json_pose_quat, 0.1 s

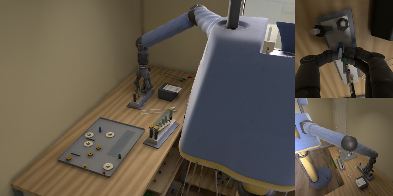R 691 -757 48, -3 6 -100, -96 28 4, 4, tips 0 -16 159, 15 9 159, -15 13 161. Base. Camera -69 1045 1127, 32 -80 -50, -93 -38 1
{"arm": {"position": [0.691, -0.757, 0.048], "rotation": [0.008, -0.600, 0.799, 0.033], "gripper": 0.004, "thumb": [0.000, -0.016, 0.159], "index": [0.015, 0.009, 0.159], "middle": [-0.015, 0.013, 0.161]}, "base": [0.000, 0.000, 0.000]}

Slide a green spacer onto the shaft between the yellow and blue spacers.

{"arm": {"position": [0.691, -0.756, 0.044], "rotation": [0.009, -0.600, 0.800, 0.031], "gripper": 0.000, "thumb": [0.000, -0.014, 0.158], "middle": [-0.015, 0.008, 0.158]}}
